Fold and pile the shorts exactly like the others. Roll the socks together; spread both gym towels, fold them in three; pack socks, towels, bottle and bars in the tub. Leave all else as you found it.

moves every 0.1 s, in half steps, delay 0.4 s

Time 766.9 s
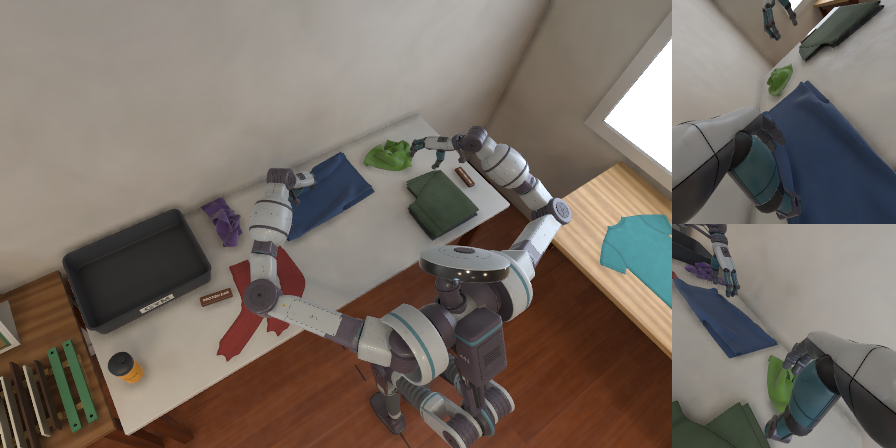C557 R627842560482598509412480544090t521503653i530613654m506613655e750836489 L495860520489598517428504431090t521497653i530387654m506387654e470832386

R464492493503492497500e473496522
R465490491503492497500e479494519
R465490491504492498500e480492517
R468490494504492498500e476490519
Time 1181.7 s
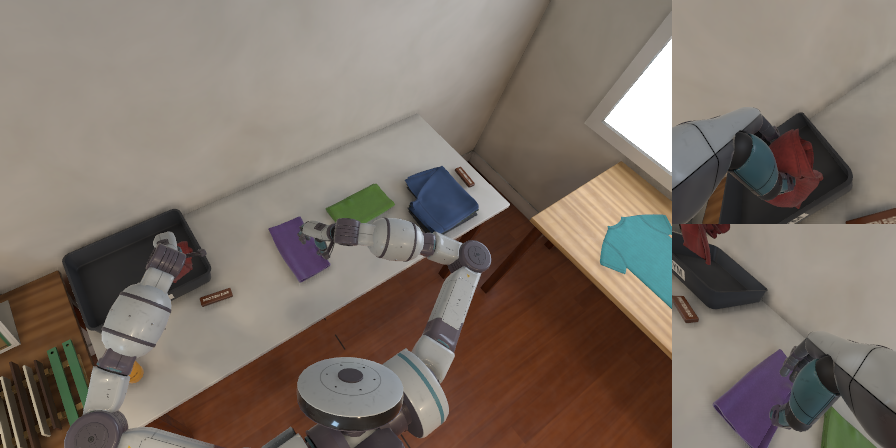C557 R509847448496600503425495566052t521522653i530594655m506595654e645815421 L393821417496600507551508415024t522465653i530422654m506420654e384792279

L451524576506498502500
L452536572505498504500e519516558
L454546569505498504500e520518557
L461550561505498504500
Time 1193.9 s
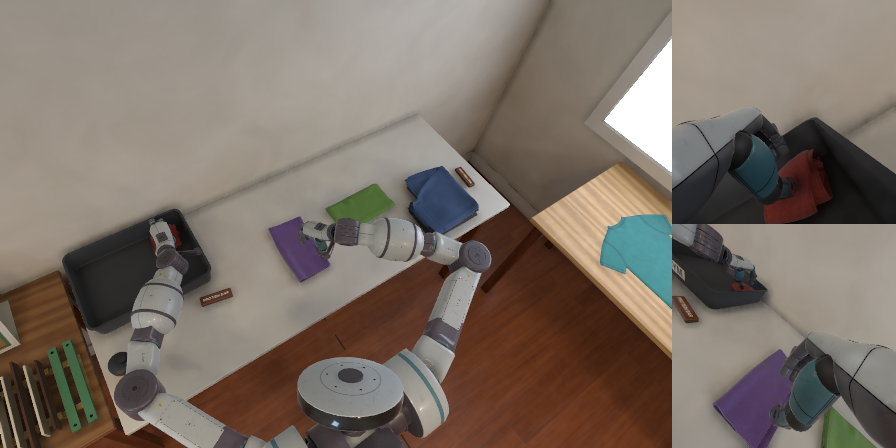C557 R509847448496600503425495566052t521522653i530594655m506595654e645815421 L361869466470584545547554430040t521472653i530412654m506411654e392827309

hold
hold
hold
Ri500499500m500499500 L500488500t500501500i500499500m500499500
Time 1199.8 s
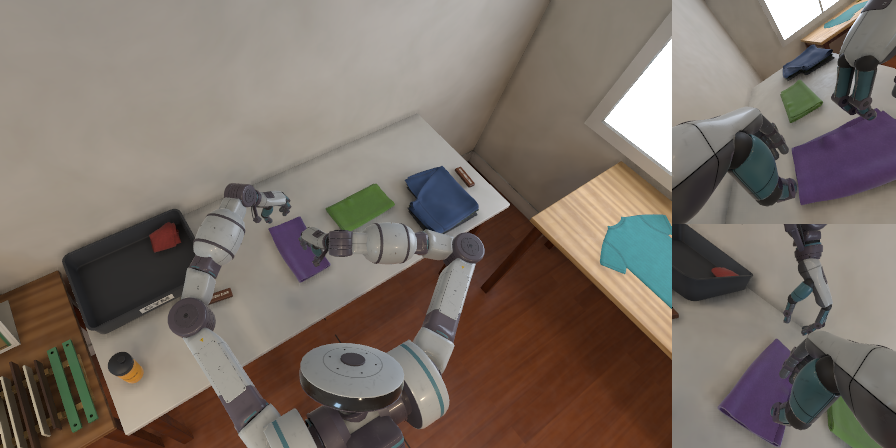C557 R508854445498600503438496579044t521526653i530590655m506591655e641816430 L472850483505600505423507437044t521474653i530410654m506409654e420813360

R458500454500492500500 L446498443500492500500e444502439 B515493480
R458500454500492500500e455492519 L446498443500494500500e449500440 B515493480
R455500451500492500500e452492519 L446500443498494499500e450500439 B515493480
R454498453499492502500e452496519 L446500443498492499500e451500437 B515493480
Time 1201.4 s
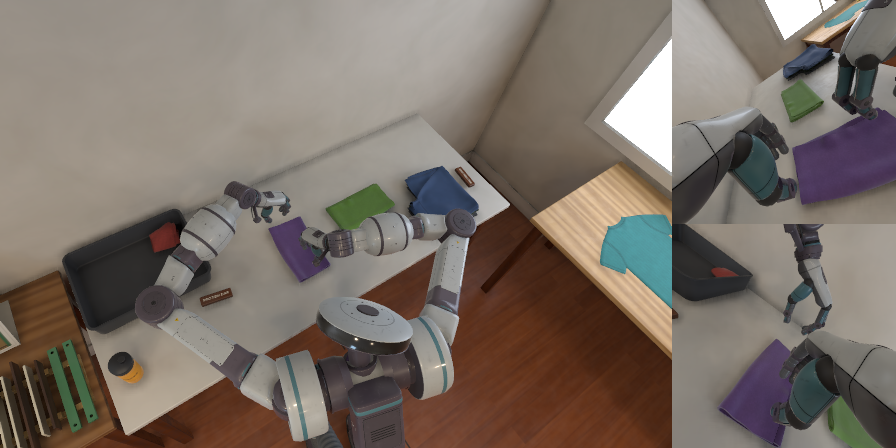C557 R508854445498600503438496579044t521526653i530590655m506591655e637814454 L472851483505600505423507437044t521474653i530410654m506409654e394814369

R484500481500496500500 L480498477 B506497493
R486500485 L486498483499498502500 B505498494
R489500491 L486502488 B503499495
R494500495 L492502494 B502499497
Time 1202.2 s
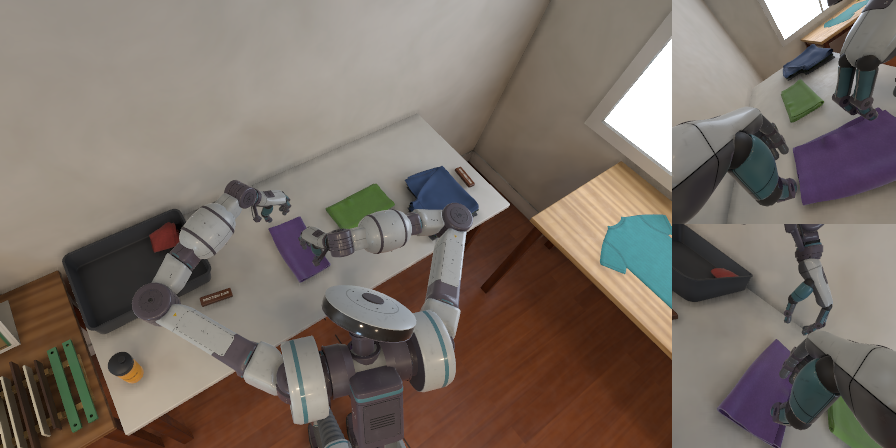C557 R508854446498600503439496579044t521526653i530590655m506591655e636815460 L472850483505600505422507437044t521474653i530410654m506409654e392815371

hold
hold
R500502500 L502500501500504500500
R500504500 L504500501500510500500
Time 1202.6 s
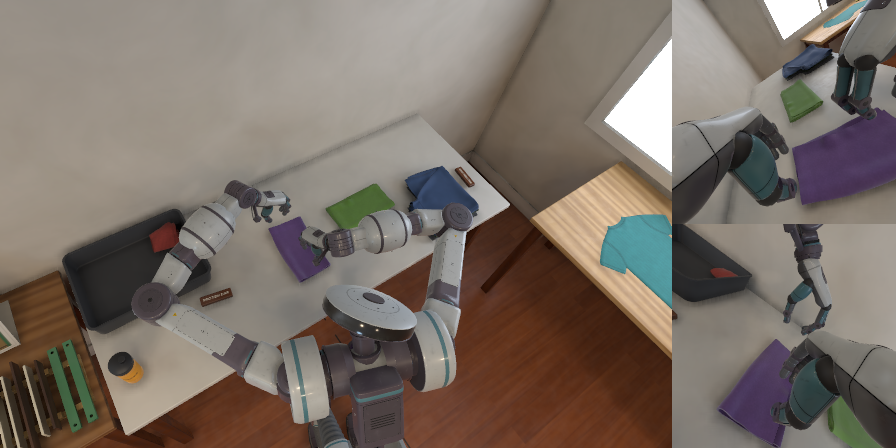C557 R508854446498600503439496579044t521526653i530590655m506591655e636815460 L473850483505600504422506437044t521474653i530410654m506409654e392814371

R500506500 L506502502500518500500
R500508500500502500500 L510502503500522500500
R501512498 L512504505499526502500
R500514497 L512506505499530502500
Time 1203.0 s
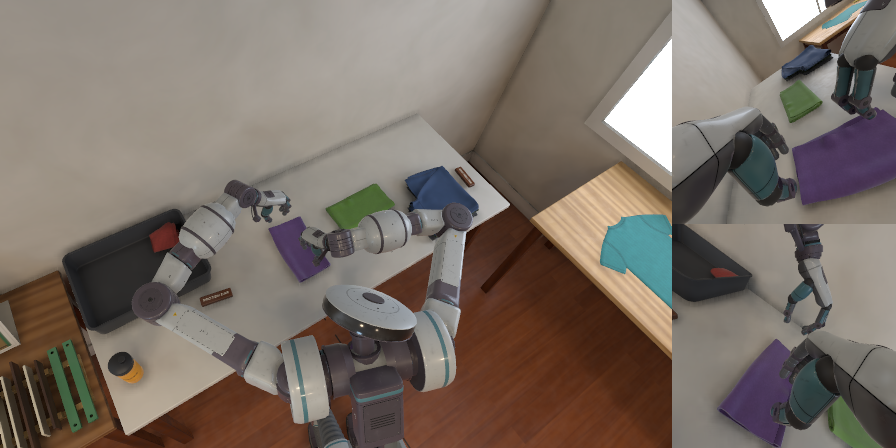C557 R508855445498600503439496579044t521526653i530590655m506591655e636815460 L473850483505600504421507439044t521474653i530410654m506409654e392814371

R500514497500502500500 L512506505499532502500
R498512499 L510506503499532502500e521504537
R500512500 L512508502499534502500e521502534
R501512498500502500500 L510506503499532502500
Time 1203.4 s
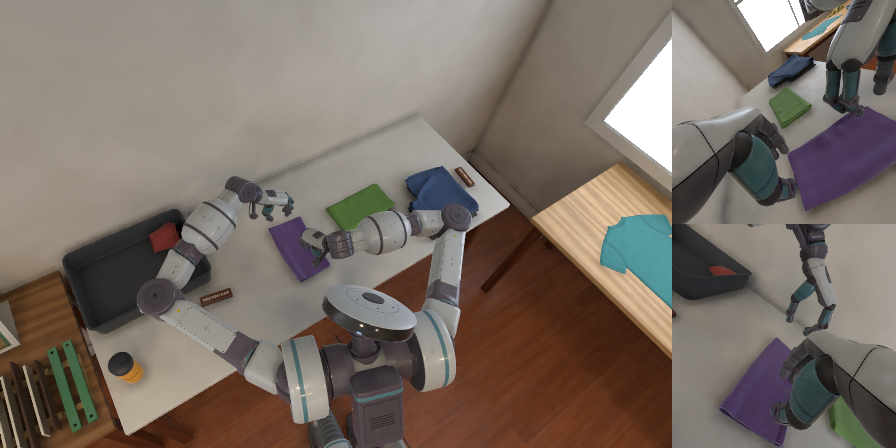C557 R508856445498600503440496580044t521526653i530590655m506591655e635816460 L474851484505600504413506451044t521474653i530410654m506409654e394816375

R501512498 L512508505497532500500
R500512497 L510510503497532500500
R498512499500502500500 L509510502499532502500
R498512499 L509510502499532502500
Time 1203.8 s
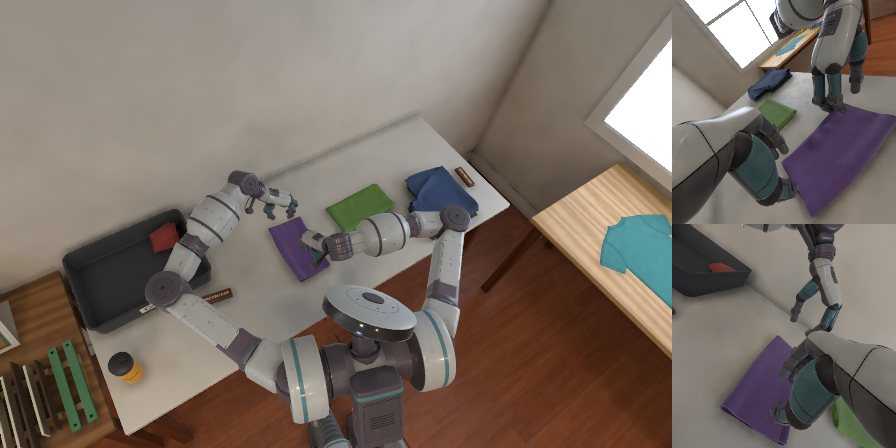C557 R508859445498600503440496580044t521526653i530590655m506591655e635818460 L477852484505600502403505477044t521474653i530410654m506409654e398817382

R501512498 L510510501499532502500e525500532
R501512498500502500500 L510510501499532502500e527498533
R501512498 L509510502499532502500e527500531
R500512500 L507512501499532502500
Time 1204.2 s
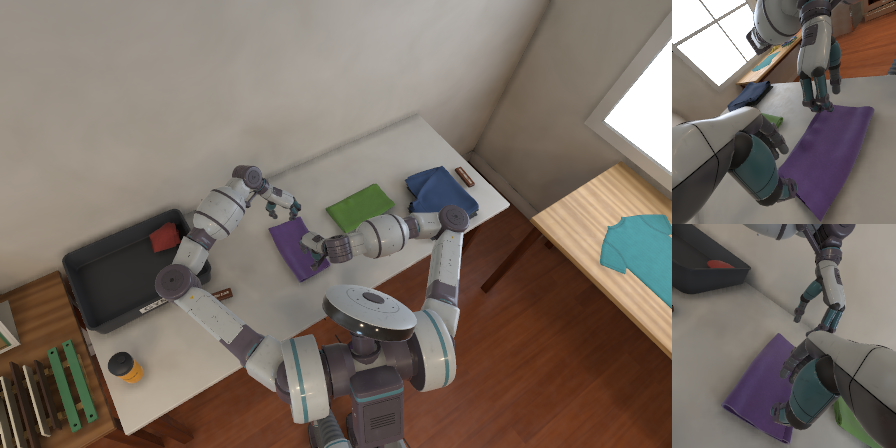C557 R508862445498600503442496581044t521526653i530590655m506591655e635819460 L479854485505600501400505500044t521474653i530410654m506409654e403820390

R500514500500502500500 L507512501499532502500
R500512500 L507510501499532502500
R500512497 L507510498499532502500
R500512497500502500500 L507512498499532502500
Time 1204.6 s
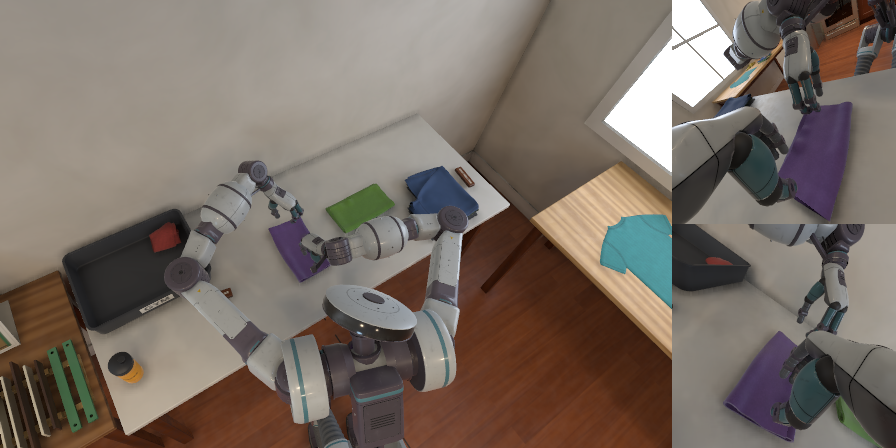C557 R508864444498600503442496582044t521526653i530590655m506591655e634821460 L481856485504600499403504524044t521474653i530410654m506409654e408820397

R500514497e499502502 L507514498499532502500e526498525
R501512498 L507516498500532500500e525496524
R501512498500502500500 L507516498502532501500
R500512500 L506518500500532503500
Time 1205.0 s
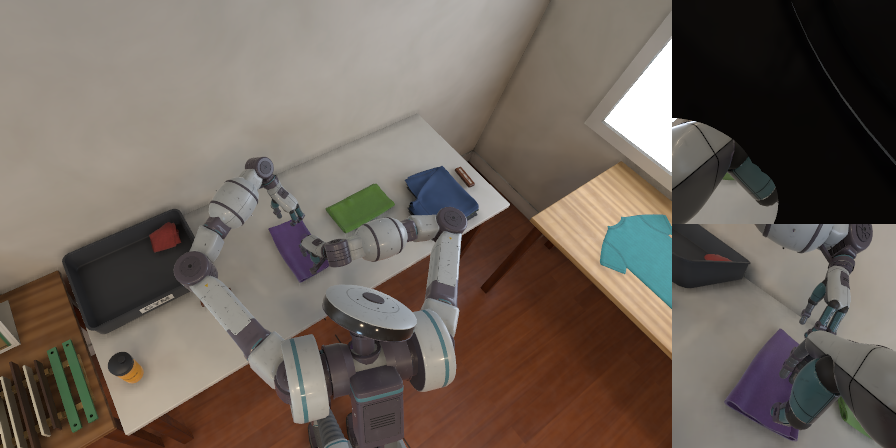C557 R508867444498600503443496582044t521526653i530590655m506591655e634823460 L482859485504600498412504547044t521474653i530410654m506409654e414822403

R498514499 L506524500499532502500
R500512500500502500500 L503528500499532502500e524494521
R501510498 L503530500499528502500e518478516
R501508498 L500530500500524500500e515474513
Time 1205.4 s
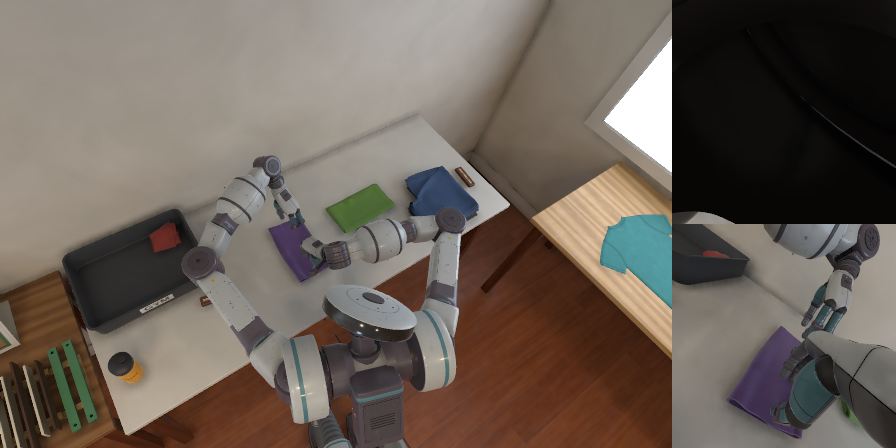C557 R508870444498600503444496583044t521526653i530590655m506591655e634823460 L483862485503600498425504566044t521474653i530410654m506409654e419822408

R500508497 L501532498500520500500e514480512
L500528500502514501500e509490508
R500504500 L500518500e503500503
Le500500500
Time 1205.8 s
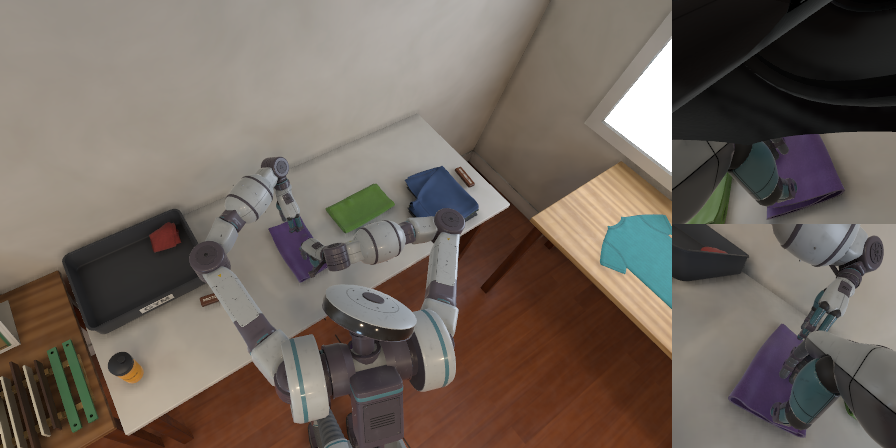C557 R508872444498600503445496584044t521526653i530590655m506591655e633825460 L484868485502600497442504581044t521474653i530410654m506409654e424821412

L500500500500500500500
hold
R500502500 L500502500
R501514498 L497512503
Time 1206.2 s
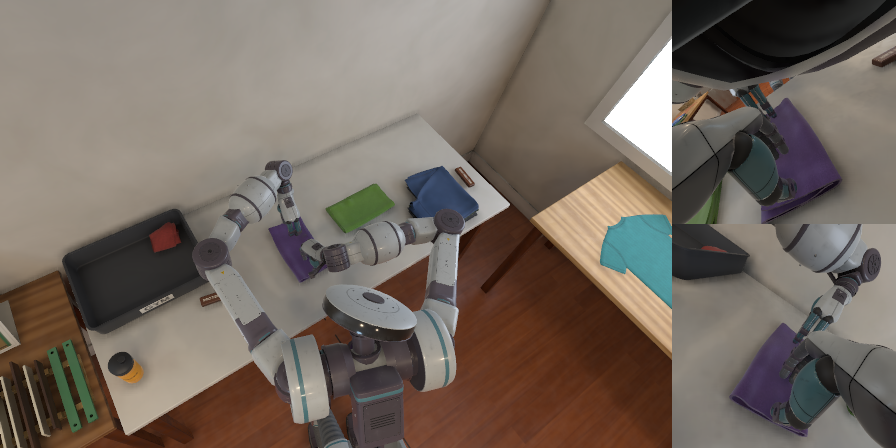C557 R508873444498600503445496584044t521526653i530590655m506591655e633826460 L484873484502600497449503586044t521474653i530410654m506409654e426819414

R503524497 L495522506
R501520498 L496522505
R500510500 L500512503
R500506500 L500506500
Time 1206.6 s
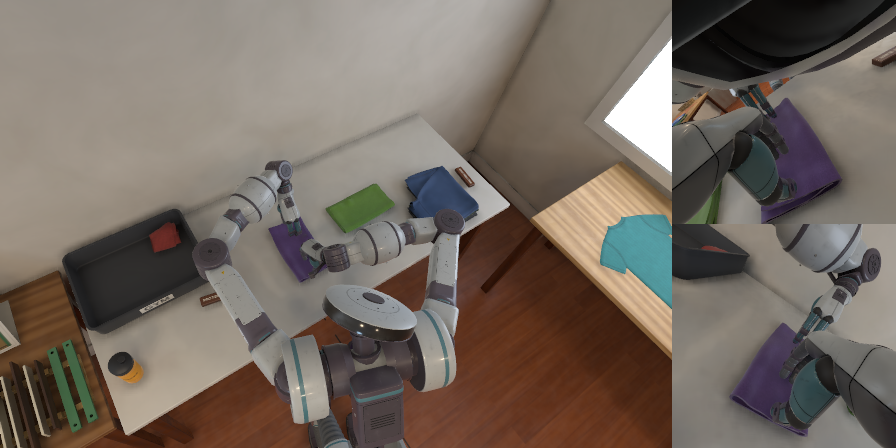C557 R508874444498600503445496584044t521526653i530590655m506591655e633826460 L484874484502600497449503586044t521474653i530410654m506409654e426819414

R501506498 L501506498
R500508500 L500508500
R500508500 L500506500
L500504500
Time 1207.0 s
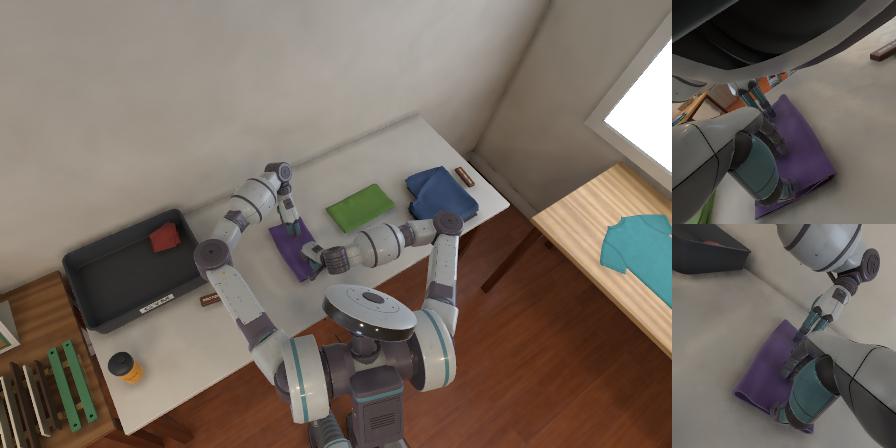C557 R509877443498600503445496584044t521526653i530590655m506591655e633828460 L483877485502600497449504586044t521474653i530410654m506409654e427821414

hold
Rm500499499 Lm499500500
hold
hold
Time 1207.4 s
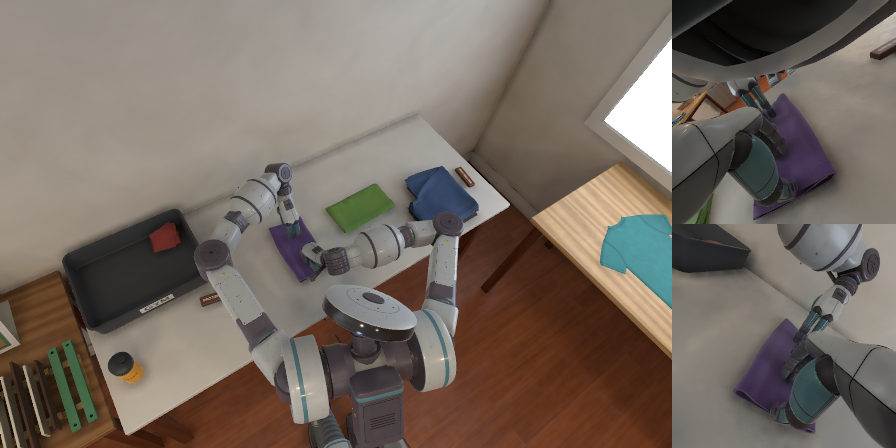C557 R509879443498600503445496584044t521526653i530590655m506591655e634830460 L483878485502600497449503586044t521474653i530410654m506410654e427822414

R500504500 L500504500
R500506500 L500506500
Rt500499500 Lt500500501i500500501
hold
Lm501500500
Rm499500501
Rt500499501i501500500 Lt501501500
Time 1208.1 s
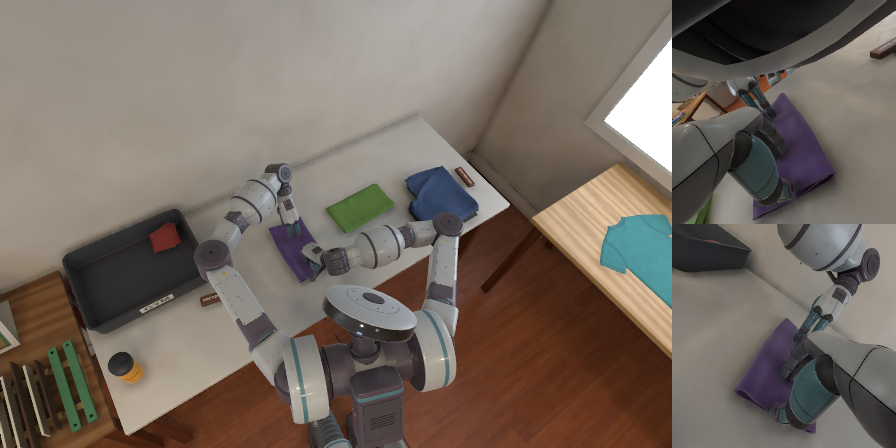C557 R509879443498600503445496584044t521526653i530590655m506590654e634830460 L483879485502600497449503586044t521474653i530410654m505410654e427822414

R500504500 L500508500
R500506500 Li501499500m500500501
L499508502i501499500
Li500499499
R499506502m501500500
L500508500t500501499m499500500
R500506500t501499499i500501500
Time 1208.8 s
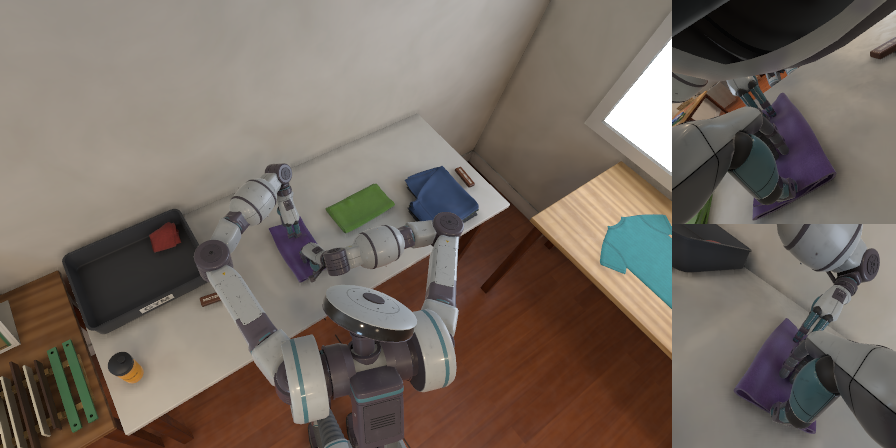C557 R509879443498600504445496584044t521526654i530590655m505590655e634830459 L483879485502600497449503586044t522474654i530410655m506410655e427822414

R500508500
R500510500
Rt500499500i499500500 Li500499500m500501499
Lt500497500i500501500m500502499
Lt500494500i500503500m500503500
Lt500493500i500504500
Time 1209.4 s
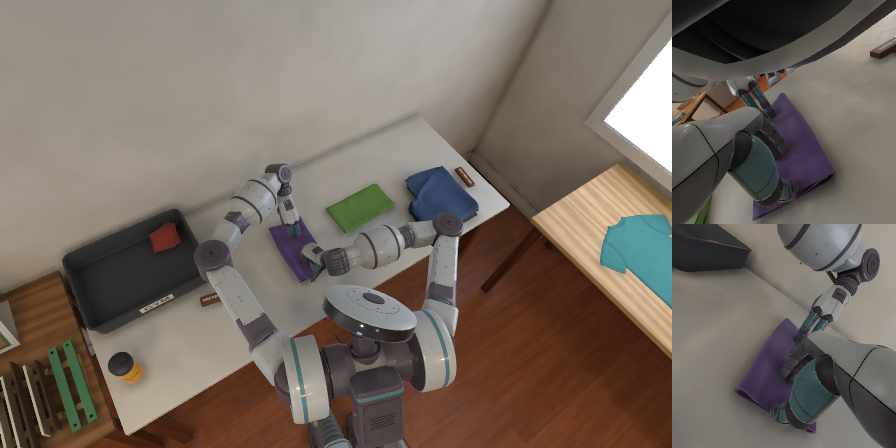C557 R509879443498600504445496584044t521526653i530590654m506590655e634830459 L483879485502600497449503586044t521475653i530410654m506410655e427822414

Rt501499501m500501500
R499508502t500501500i500498500m500497500 Lt501490498i500506499m500505499
Rt500504500i500496500m500495500 L500506500t502482496i500512498m500508498
R497508503 L501506498t502478494i500515496m500510497
R498508506t500504500i500496500m500495500 L501506496t501482495i500513497m501509498
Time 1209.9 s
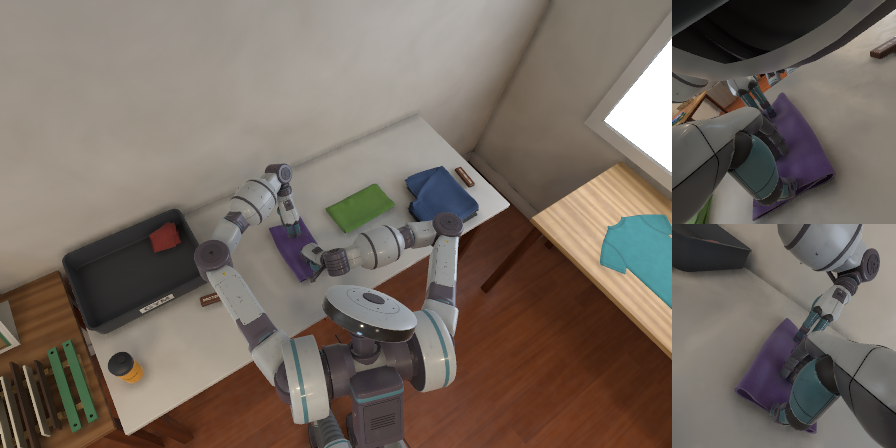C557 R509879443498600504445496584044t521526653i530590654m506590654e634830459 L484879485502600497449503586039t521471653i530412654m506412654e427822414

R498508506t500504500i500495500m500495500 L500506497i500511497m501508498
R498508506i500495500m500495500 L500504497t501493498i499509498m500508499
R496508507t500504500i500495500m500495500 L500504497t501493498i499509498m500507499
R496508507t500504500i500495500m500494500e494498500 L500506497t501492498i500509498m500507499
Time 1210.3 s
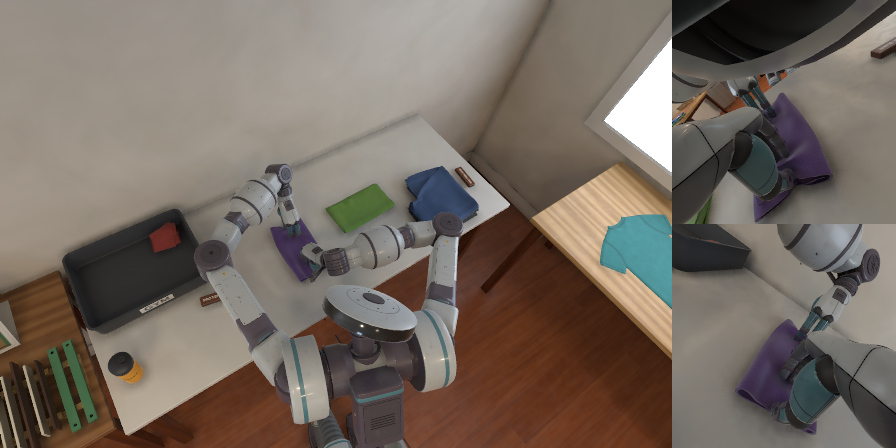C557 R508879443498600504445496584040t521528653i530589655m506588655e633830460 L484879485502600497449503586016t523456650i530420653m506418653e427822414

R498508506t500504500i500495500m500495500e496496502 L503506497t501491497i500510497m500507498e497494497
R498508506t500505500i500495500m500494500 L503504497t501489497i500510497m500508498
R498510506i500494500m500494500 L503504497i500510497
R498510506t501506500i500494500m500494500 L501506496t501488496i500511497m501507498
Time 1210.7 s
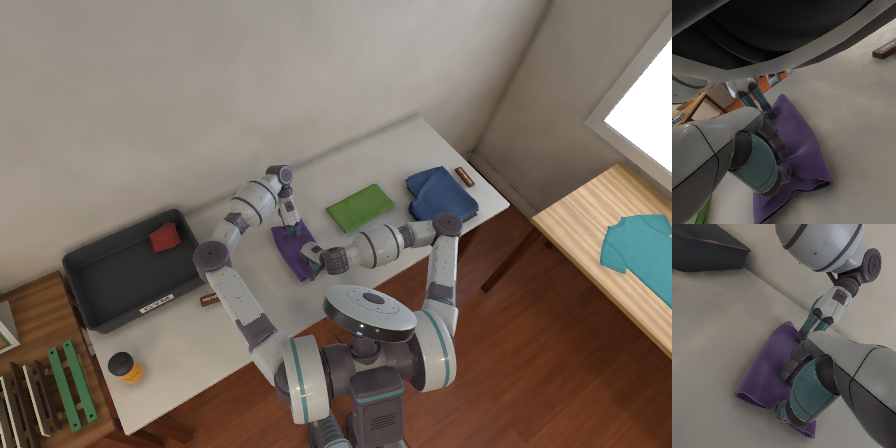C557 R508879444498600504445496584033t521530653i530584655m506584655e633830460 L484879484502600497449503586004t523449648i529426652m506423653e426822413

R496510505t501501500i500494500m500499500 L501506496t501488496i500512496m501507498
R495510506i500493499m500500499 L501506496t501487496
R496510507i500493499 L504506495t501486495i499512496m500506498
R498510506t501507499i500496499m500499500 Li499513496m500506498
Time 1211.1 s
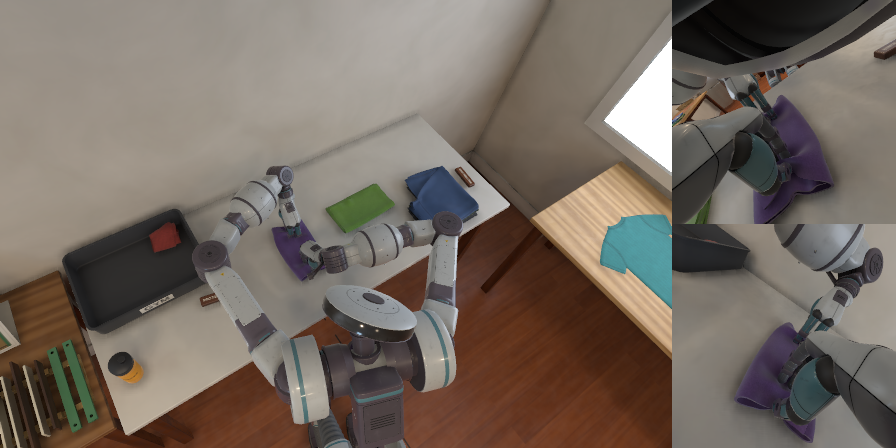C557 R507879446498600504445496584026t521532654i530578655m506578655e633830460 L485879483502600497449503586001t523449649i530427653m506427653e425821413

R499510504t502518496i500491497m500496499 L503506497t501486495m500506498
Rt503527492i500486494m500494498 Lt501485495m500506498
Rt503529491i499484493m500493497 L500506500i500514495m500506498
Lt501484494
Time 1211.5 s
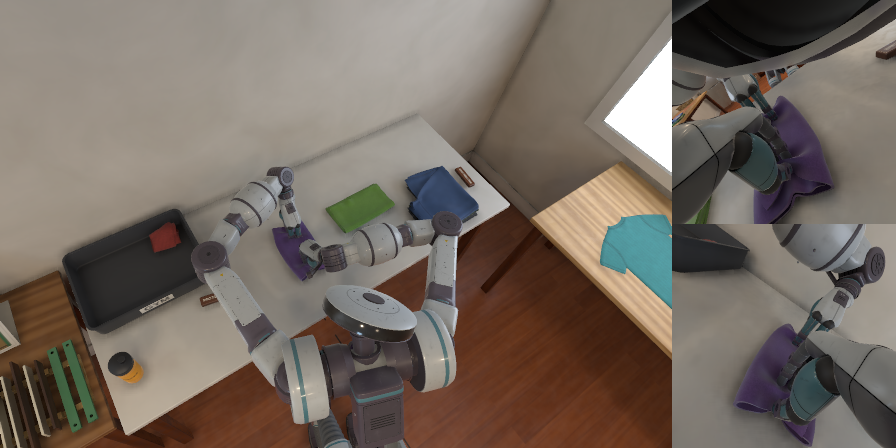C557 R506879447498600503445496584024t521530654i530573655m506576654e632830460 L486879481502600497449503586000t523449650i530428653m506429653e425822412

Lm500507498
Rm501494499 Lt501483493i499515494m500507497
Ri500486495
Rt503522493 Lt501483494
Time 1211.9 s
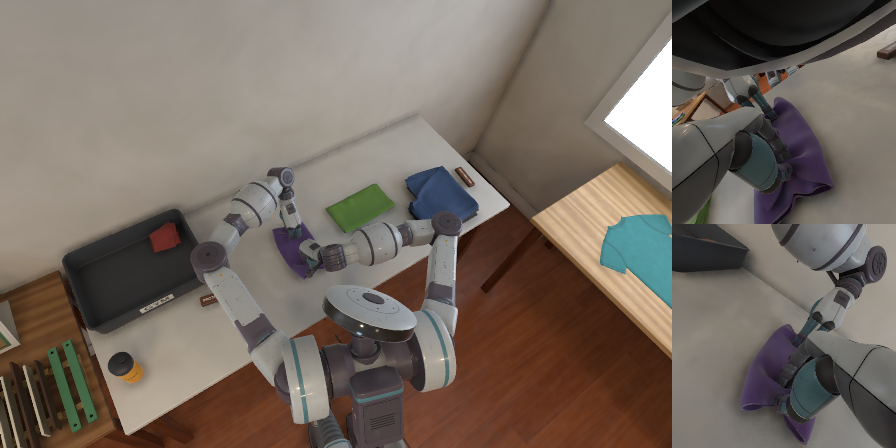C557 R506879447498600503445496584010t521540652i530568653m506572653e632830460 L486879481502600497449503586000t523449650i530428654m506430653e424822412

Rm500493498
Rt503523493i500485495
Rt503523492 Lm501507497
R499506502t503524492i500484494m501492497 L499502502i500516494
R499500502 L499496502
R500490500t503525491 L500488500t501483493
R500482500 L500478500
R500472500i500484493 L500470500
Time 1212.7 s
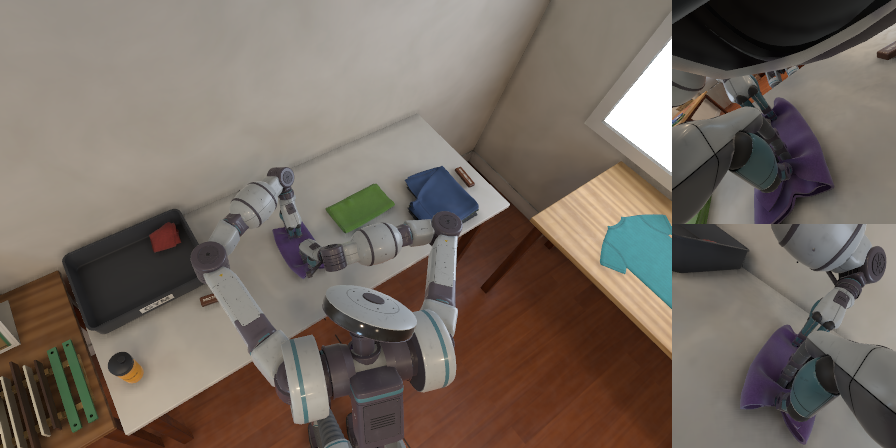C557 R506879447497600504445496584008t521541653i529568654m506571654e632830460 L486879481502600497449503586000t523449651i529428654m506431654e424822412

R500466500e496472502 L500466500
R500464500m500493497 L500466500
R500464500i501484494 L499466502e502478501
R500472500 L499474502
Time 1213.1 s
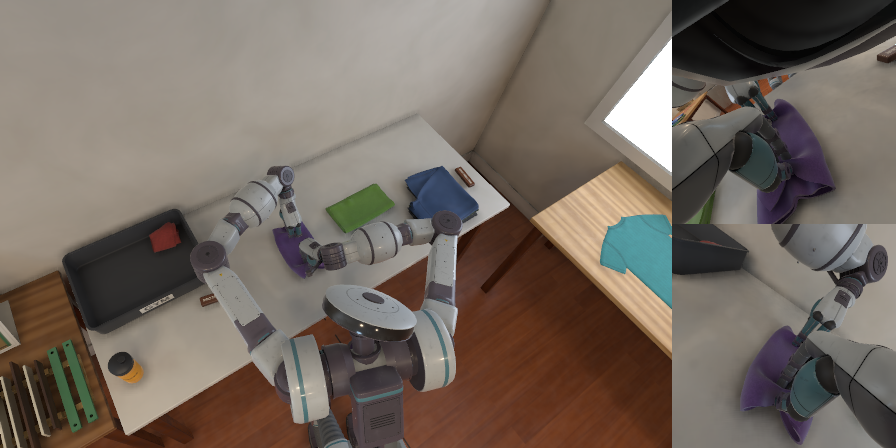C557 R506877447498600503445496584007t521541653i529567654m506570653e632829460 L486876481502600497449503586000t523449651i530428654m506431654e424821412

hold
R500498500t503525491i500483493 L500498500
hold
Rm500493497
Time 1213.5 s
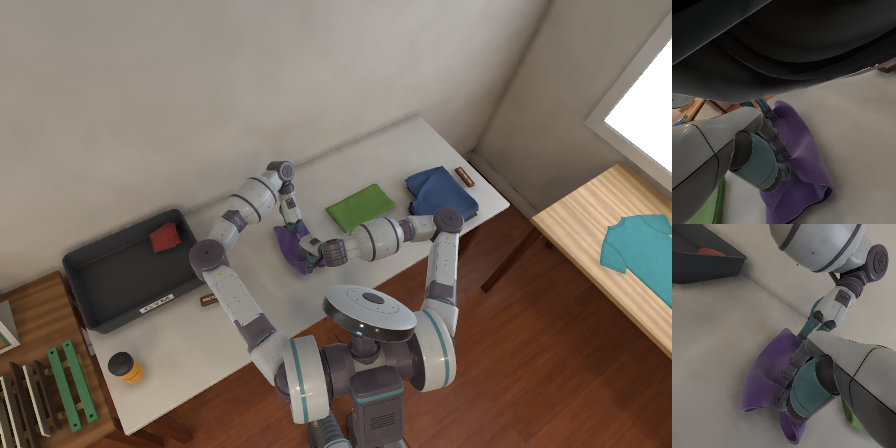C557 R506870447498600503445496584007t521541653i528567654m506570653e632823461 L486869481502600497449503586000t523449651i530428654m506431654e424817412

hold
hold
hold
Rt502526491
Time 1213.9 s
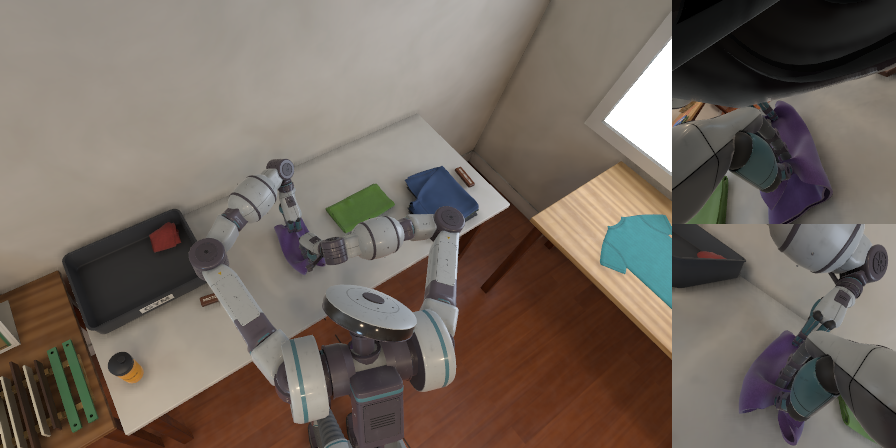C557 R506868447498600503445496584006t522541653i531567654m506570653e632822461 L486867481502600497449504586000t523449651i530428654m506431654e424816412

R500504500 L500504500
R500512500m500492497 L500512500
R500524500 L500524500
R500534500i498483493m501492497 L500534500
R500536500 L500536500
R500532500e501514498 L500532500e500510500
R501526498 L500526500
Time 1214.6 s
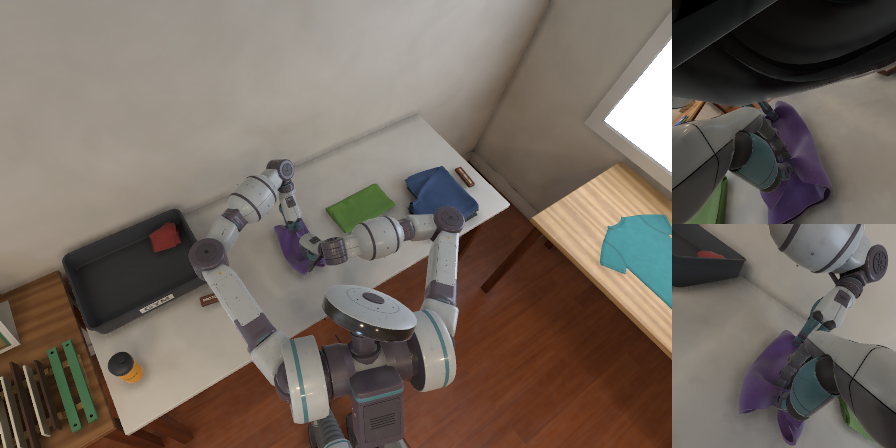C557 R506869447498600503445496584006t522542653i531567654m506569653e632823461 L486868481502600497449503586000t523449651i530428654m506431654e424817412

R501516498t503527491i500483493 L500518500
R500510500 L500512500
R500506500i499482493m500492497 L499506502
hold
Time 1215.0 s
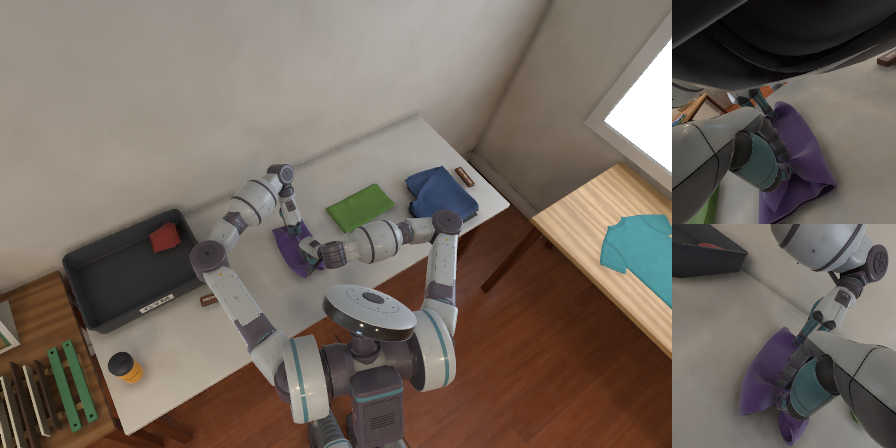C557 R506876447498600503445496584006t521541653i529567654m506569654e632827460 L486875481502600497449504586000t523449651i530428654m506431654e424820412

R500504500m500491496
Rt503528490i499482492
Lt501484493i500515494
L499504504498500499500t500498499i500503499m500495500
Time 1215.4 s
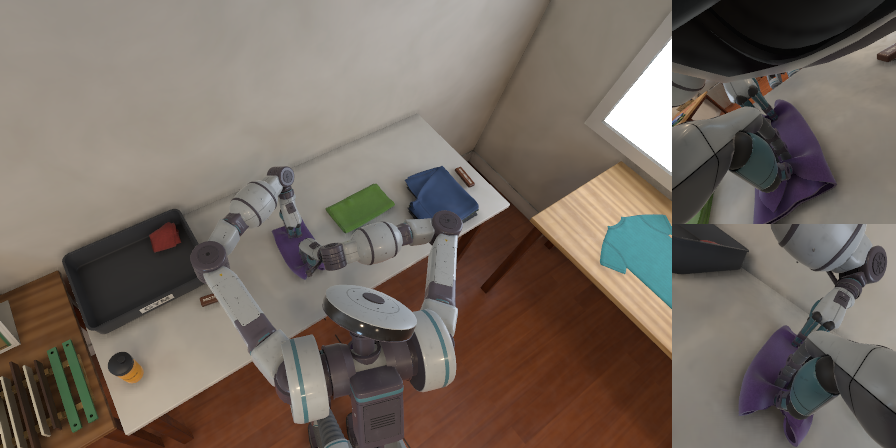C557 R506878447498600503445496584006t522542653i531566655m506569654e632829460 L486878481502600497449504586000t523449651i530428654m506431654e424821412

L496506507t499523503i500482501m499478502
L495504509t498538503i499474501m500473501
Ri496483493 L496502507t499539502i500474501m500469500
L498500506t499527499i500475498m500478499
L496502505t500510499i500481498m500483499
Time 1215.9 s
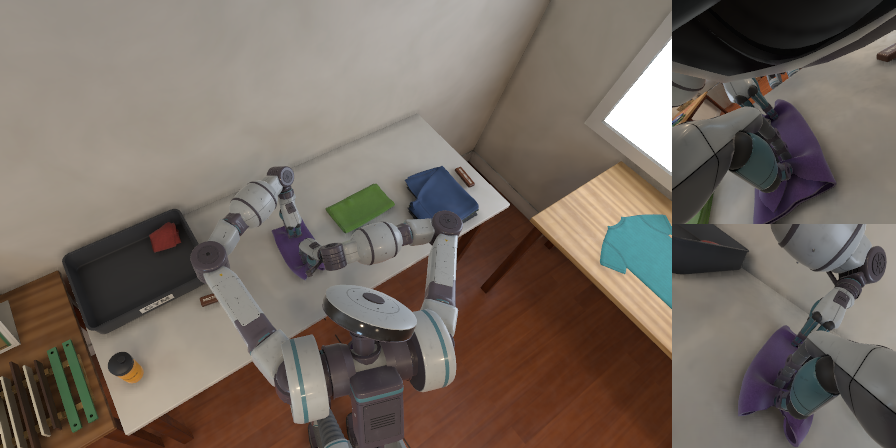C557 R506878447498600503445496584005t522541653i533565655m505568654e632829460 L486878481502600497449504586000t523449651i530428654m506430654e424821412

Rm501491497 L496502505t500500499i500486498m500490499
Ri500482492 L496500505t500496500i500494499
L498500506502500501500i500499500m500499500
L498500506i500506501m500502500
